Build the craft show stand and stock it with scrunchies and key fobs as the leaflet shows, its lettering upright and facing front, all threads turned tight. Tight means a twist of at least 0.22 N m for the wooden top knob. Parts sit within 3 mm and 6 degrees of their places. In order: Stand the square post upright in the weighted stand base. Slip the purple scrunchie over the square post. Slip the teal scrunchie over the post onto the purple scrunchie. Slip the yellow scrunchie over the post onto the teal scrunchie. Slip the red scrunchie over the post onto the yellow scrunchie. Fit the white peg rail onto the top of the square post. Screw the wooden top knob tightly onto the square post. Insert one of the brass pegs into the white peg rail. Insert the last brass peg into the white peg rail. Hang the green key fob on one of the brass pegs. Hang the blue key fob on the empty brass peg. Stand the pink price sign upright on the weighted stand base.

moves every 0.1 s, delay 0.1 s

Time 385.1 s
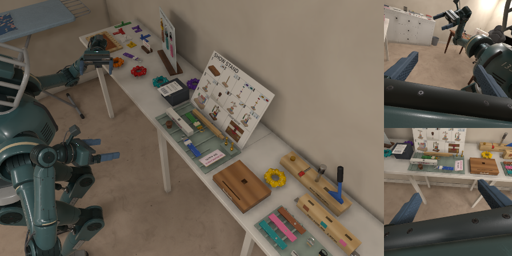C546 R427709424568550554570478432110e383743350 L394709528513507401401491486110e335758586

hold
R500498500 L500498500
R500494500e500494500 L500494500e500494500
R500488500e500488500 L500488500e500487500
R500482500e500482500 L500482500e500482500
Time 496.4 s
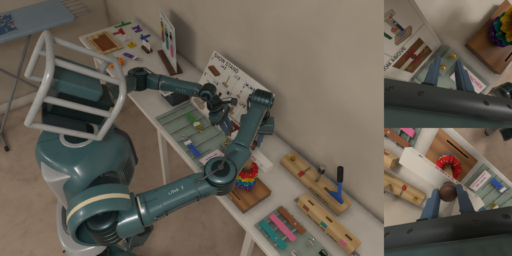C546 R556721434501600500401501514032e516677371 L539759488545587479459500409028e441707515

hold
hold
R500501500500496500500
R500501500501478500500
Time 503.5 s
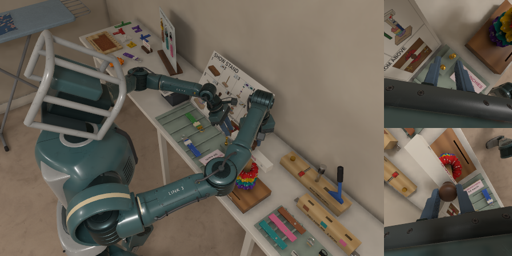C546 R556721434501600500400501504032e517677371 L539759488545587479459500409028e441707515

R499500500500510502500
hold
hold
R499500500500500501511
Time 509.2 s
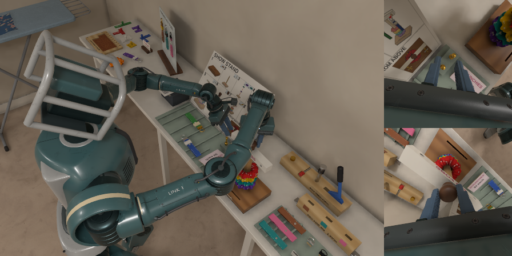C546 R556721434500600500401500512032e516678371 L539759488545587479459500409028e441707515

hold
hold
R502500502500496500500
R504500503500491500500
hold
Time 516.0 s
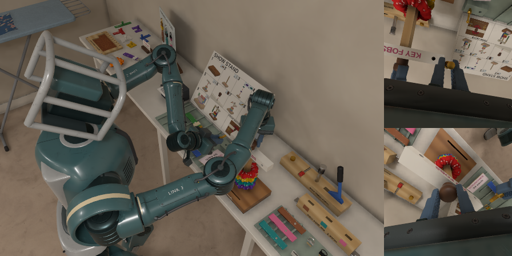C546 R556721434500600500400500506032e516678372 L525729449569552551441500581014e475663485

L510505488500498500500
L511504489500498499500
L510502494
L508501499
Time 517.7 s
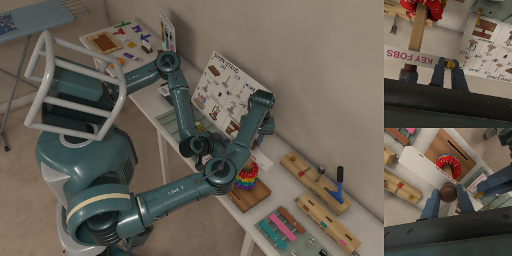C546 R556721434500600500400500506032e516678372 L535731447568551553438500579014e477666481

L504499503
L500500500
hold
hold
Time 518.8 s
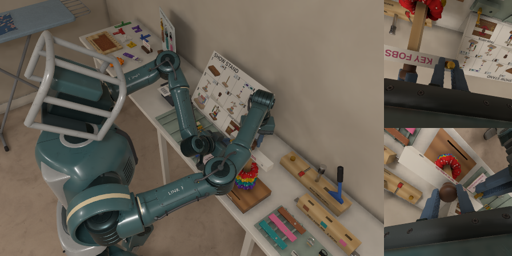C546 R556721434500600500400500506032e516678372 L535731448567552553438500578014e477666481

L504500503
L504500504
L503500503
L502500502
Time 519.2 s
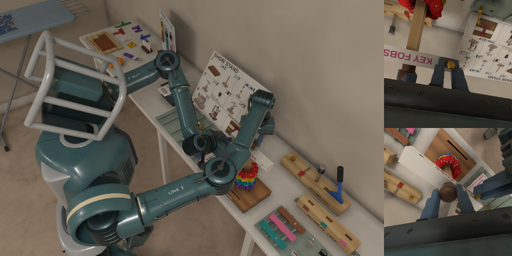C546 R556721434500600500400500507032e516678372 L537731449567552553438500579014e477665481

L502499502
L502499502
hold
hold
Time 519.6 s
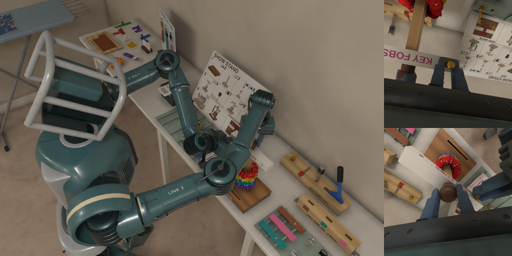C546 R556721434500600500400500507032e516678372 L537731449567552553438500579014e477665482

L501500501500499499515
hold
hold
hold
L499500499
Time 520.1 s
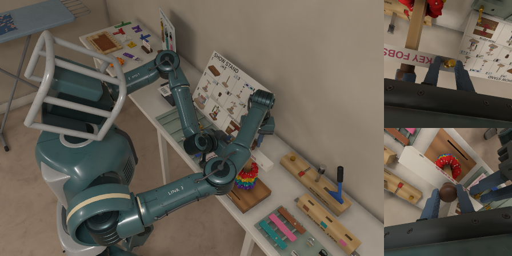C546 R556721434500600500400500507032e516678372 L538731450567552553438500578029e477666482

L492499494
L482498487
L474494485496498501500
L471489488490494502500
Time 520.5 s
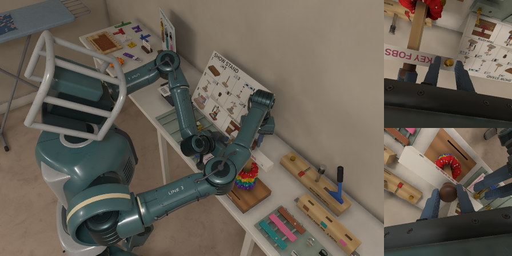C546 R556721434500600500400500506032e516678372 L532730446567553553438501578029e477665481

L475486498483489502500
L480485507477485503500
L486487512474482503500
L490491513474481503500
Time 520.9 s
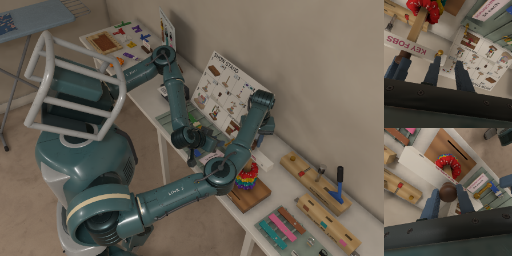C546 R556721434500600500400500506032e516678372 L522724446555569546424519563029e471664491

L492495513474481502500
L495498514475481502500
L498502514476480501500
L501506515476479501500
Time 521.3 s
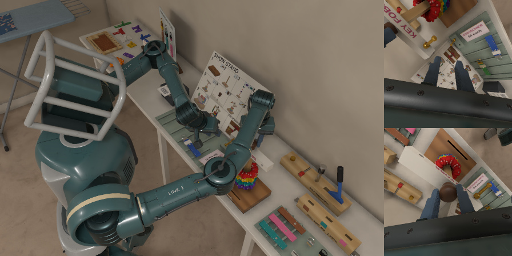C546 R556721434500600500400500506032e516678372 L519722452541586530410534527029e462669504

L504510516477478501500
L507513517477478500500
L510517517478477500500
L512521518479477499500
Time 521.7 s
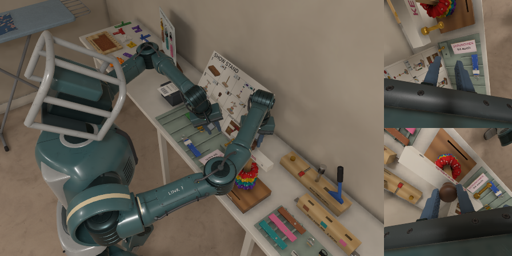C546 R556721434500600500400500506032e516678372 L521727459533594510408535483029e454678512

L515525519479477499500
L518528521479476499500
L521531521480476498500
L524535522481475498500
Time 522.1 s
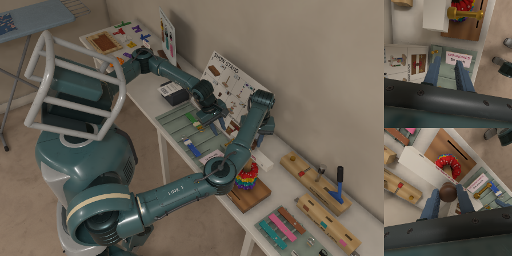C546 R556721434500600500400500506032e516678372 L528738468534594492422523441029e448688516

L526537523482475497500
L527539523483476497500
L523534520486481498500
L518525514491487498500e503513495
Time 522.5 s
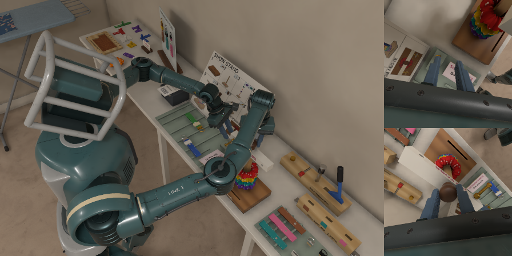C546 R556721434500600500400500506032e516678372 L539755478542589481450505413029e447698515

L511514507495492498500e503505497
hold
L500500500
hold
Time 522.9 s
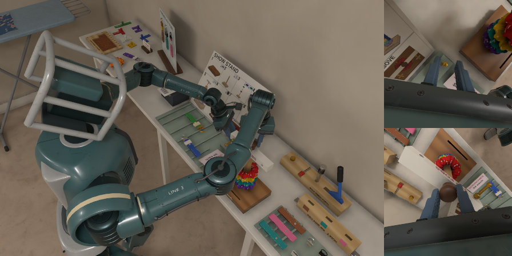C546 R556721434500600500400500506032e516678372 L543760481546587479459499409029e447700514

hold
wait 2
L500499499
hold
hold
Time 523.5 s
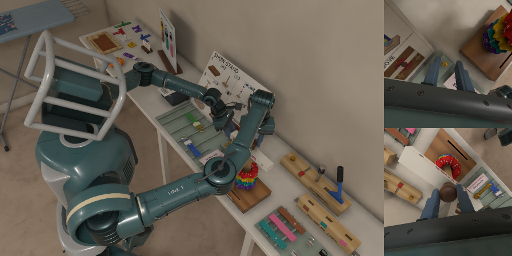C546 R556721434500600500400500506032e516678372 L543760481546587479459500409029e447700514

hold
L501512500
L501523500
L500527499
L500524499
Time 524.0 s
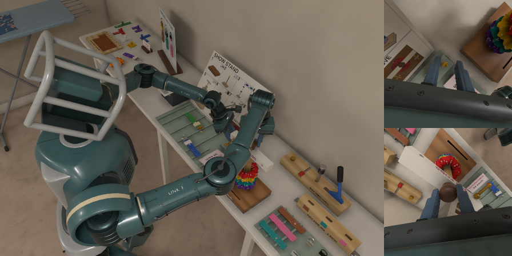C546 R556721434500600500400500506032e516678372 L543767481546587479459500409029e448703513

L499523500
L499521501
L500520500
L500517500
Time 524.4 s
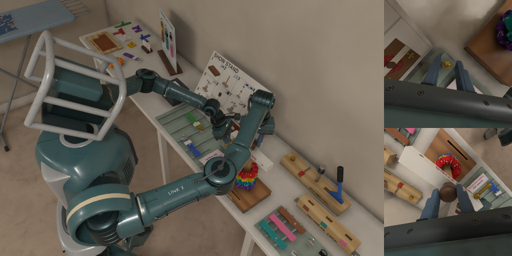C546 R556721434500600500400500506032e516678372 L543778481545587479459500409029e449708510

L500510500
L500503500
hold
L500500500500500500471
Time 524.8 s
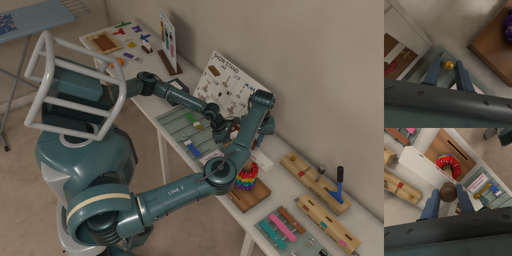C546 R556721434500600500400500506032e516678372 L543780481546587479459500409029e449709510

hold
hold
hold
hold
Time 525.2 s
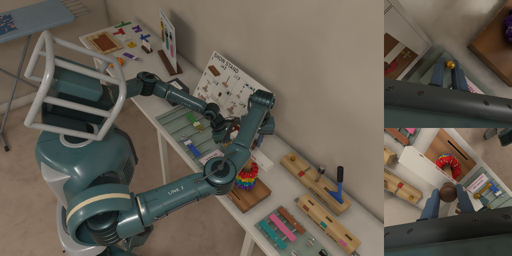C546 R556721434500600500400500506032e516678372 L543780481546587479459500409014e449709510

hold
L500486499
L499472498
L495464494502503500500
L489462487504506501500
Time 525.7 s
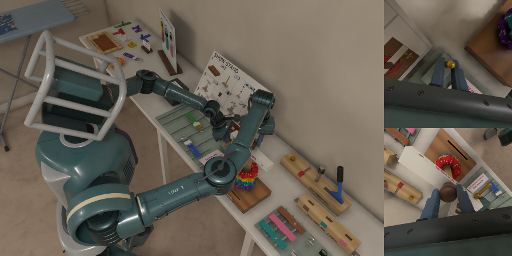C546 R556721434500600500400500506032e516678372 L543772480546587479459500409014e448704512

L481461477506509501500
L474462468509512501500
L471463465511514501500
L471463464512516501500e506476501
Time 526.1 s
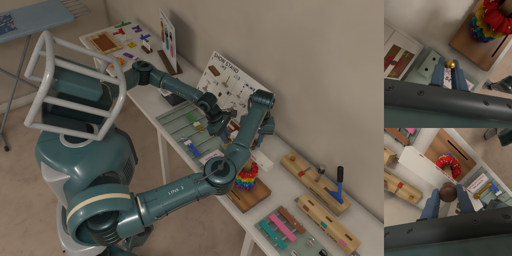C546 R556721434500600500400500506032e516678372 L534755469542589483445510417014e446696516

L472462463513517501500
L473463462515518501500
L474463462516519500500
L476462462518520499500
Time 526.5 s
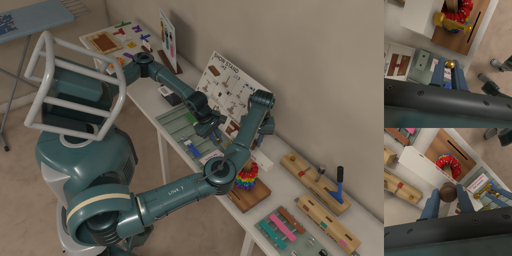C546 R556721434500600500400500506032e516678372 L520736451539592493424528442014e452685513

L480465464520521499500
L484468464522522498500
L491473467523522496500
L498478470524522495500
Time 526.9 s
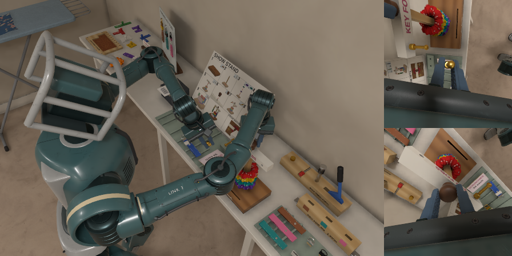C546 R556721434500600500400500506032e516678372 L513723437542591508413542476014e466672501

L505486475524521494500
L512492477524520493500
L520499479524519492500
L526506481525519491500
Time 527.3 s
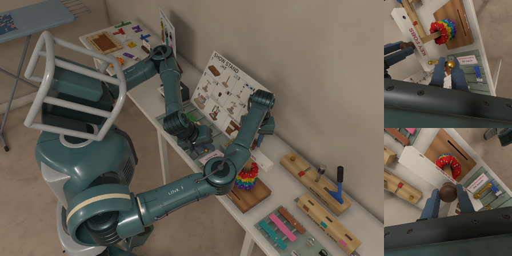C546 R556721434500600500400500506032e516678372 L517718426555580525417551521014e476663483

L532513484524518490500
L537519486523517489500e513499464
L541525489521516488500
L544528492519514489500
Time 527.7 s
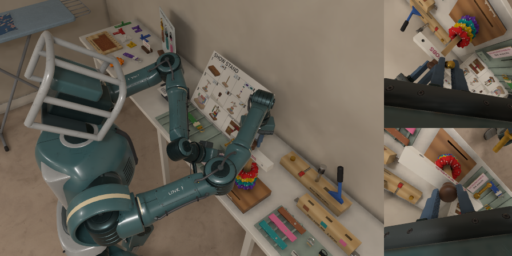C546 R556721434500600500400500506032e516678372 L532724418574558533436548560014e482663467

L539520499512509493500
L530510504505504497500
L516503504
hold
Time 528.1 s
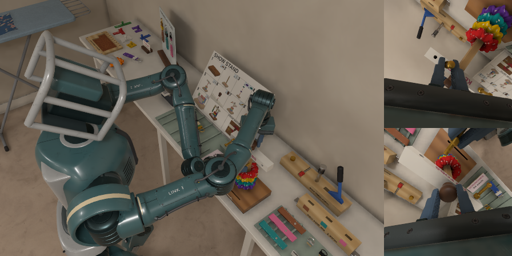C546 R556721434500600500400500506032e516678372 L547731418583545533448542574014e483667462

hold
hold
hold
L505500495499500501500
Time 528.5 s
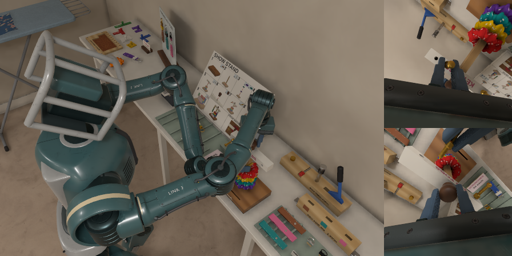C546 R556721434500600500400500506032e516678372 L547731418583546533447543574014e483667462

L509499491498499502500
L510499489498499502500
L510499490498499502500
L510499495
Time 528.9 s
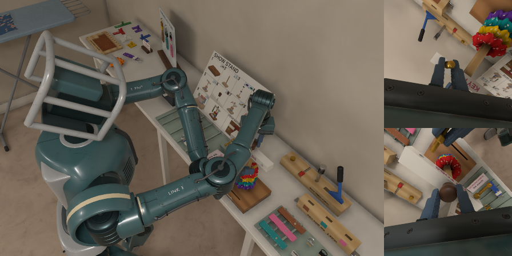C546 R556721434500600500400500506032e516678372 L551731414581549532445543572014e484669458

L508499500
L504500501
hold
hold
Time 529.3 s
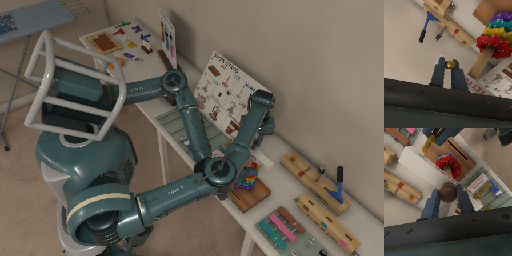C546 R556721434500600500400500506032e516678372 L553731414581549532445543571014e484669458

L500500500
L502500502
L504500503
L505500504
L504500504
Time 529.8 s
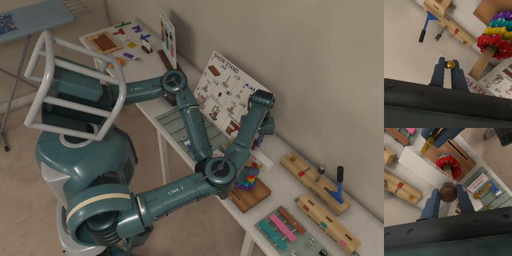C546 R556721434500600500400500506032e516678372 L555731415581549532445543572014e484669459

L504500504
L505500503
L499500499
L496500497
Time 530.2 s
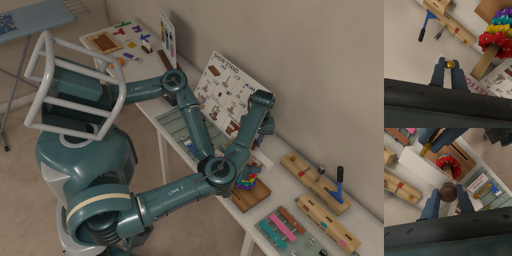C546 R556721434500600500400500506032e516678372 L556731416581549533445543571014e484669459

hold
hold
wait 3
L501500502
L502500503
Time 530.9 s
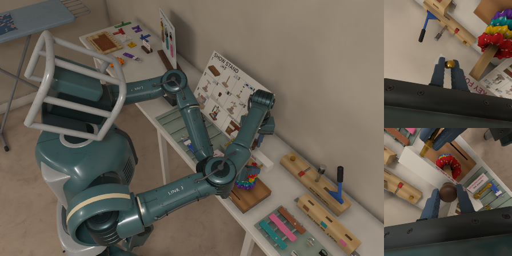C546 R556721434500600500400500506032e516678372 L555731416581549532445543571014e484669459

L503499503
L503499502
L503499501
L503499501
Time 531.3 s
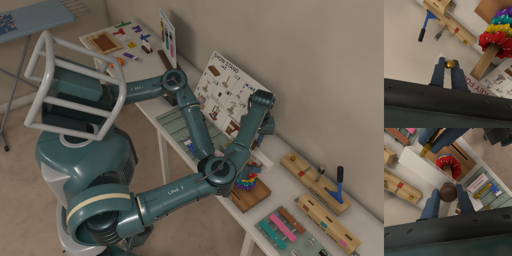C546 R556721434500600500400500506032e516678372 L557731417581550532445543571014e484669459

L503499500
L503500500
L503501501
L503501501
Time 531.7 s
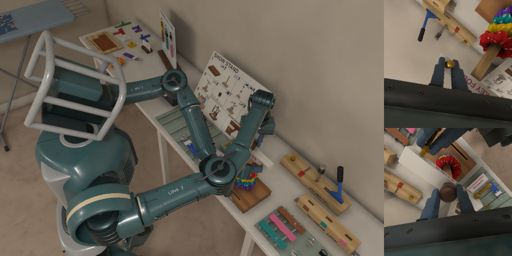C546 R556721434500600500400500506032e516678372 L558731417580549533445543571014e484669459

L502501502500500500500
L501501502
L501501503
L502500503
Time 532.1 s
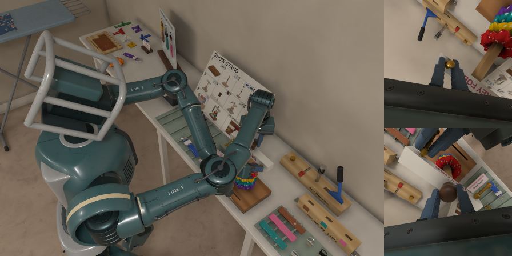C546 R556721434500600500400500506032e516678372 L558731418581549533445543571014e484670460

L503500502
L503500501
hold
hold
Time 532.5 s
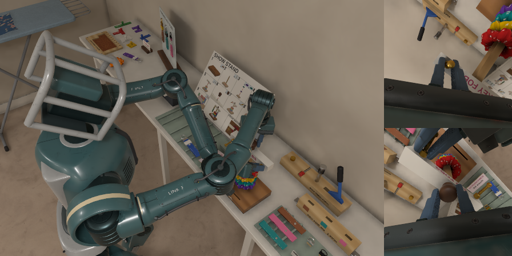C546 R556721434500600500400500506032e516678372 L559731418580550533445543571014e484670460

L500500500500500500515
hold
hold
hold
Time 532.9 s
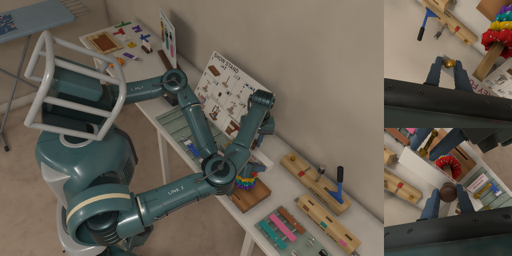C546 R556721434500600500400500506032e516678372 L559731418580550533444543571029e484670460

L499500499
L491499494
L481497487500500500515
L471494490498498501500
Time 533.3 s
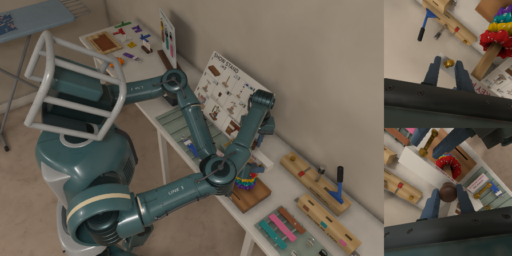C546 R556721434500600500400500506032e516678372 L555730416580550533445543571033e484669459

L463491500496494503500
L459488519493489505500
L458487537491485507500
L459490548489483509500
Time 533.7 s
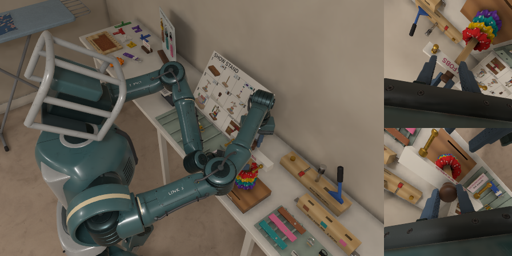C546 R556721434500600500400500506032e516678372 L538725423572558538432545558044e481663468

L460494551489482510500
L462498553489481510500
L465503554490481510500
L467508556490481510500
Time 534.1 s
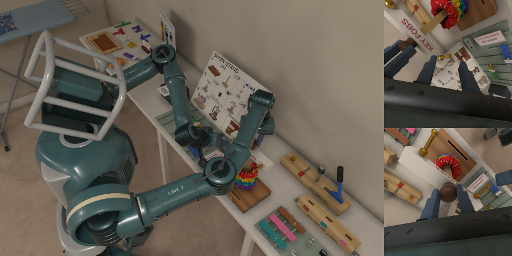C546 R556721434500600500400500506032e516678372 L522724445551574544414541530044e471662490

L469513557490480510500
L474519556491481510500
L478522554492482510500
L481526554493482510500
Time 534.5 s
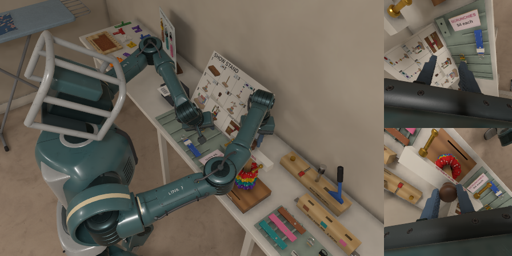C546 R556721434500600500400500506032e516678372 L510732470526586543404529499044e457668508

L485529553493483509500
L489533552494484508500
L491535550495485508500e480514514
L494536548495485507500
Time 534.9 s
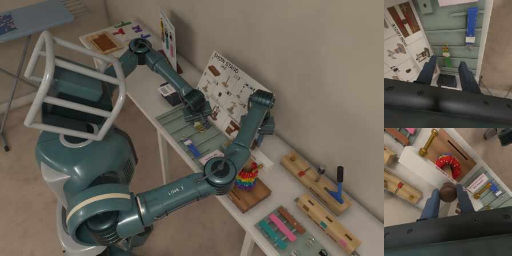C546 R556721434500600500400500506032e516678372 L504746493504592539405515473044e446675517

L496536547496486507500
L498538545496487506500
L501539544496488505500
L502532536498490504500
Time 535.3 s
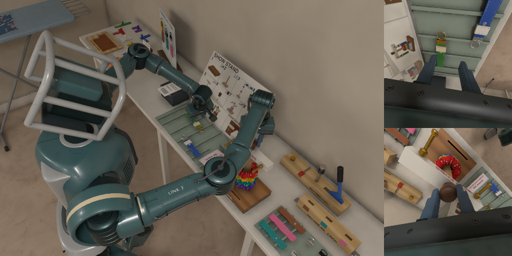C546 R556721434500600500400500506032e516678372 L503765516485594531413502451044e444683518

L502523525499493503500
L502513513
L501504504500499500500
L501500500500500500500
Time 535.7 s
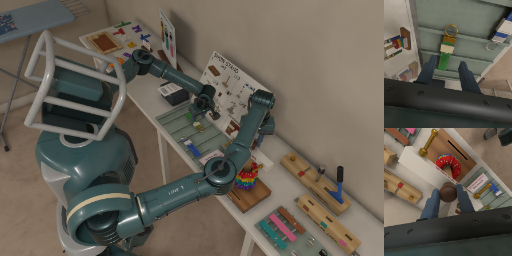C546 R556721434500600500400500506032e516678372 L504770521482594529415500447044e446687517

hold
hold
R501500501
R502500502499501501500
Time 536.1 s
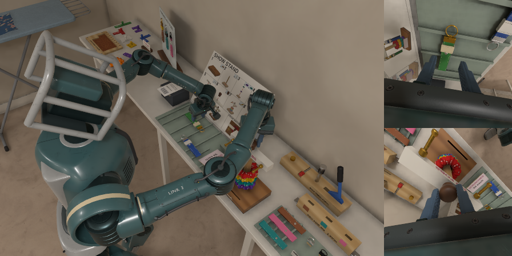C546 R556721434500600500400500506032e516678372 L504770521482594529415500447044e447687517

R503501503498501502500
R504501503498500502500
R503501502499500502500
hold
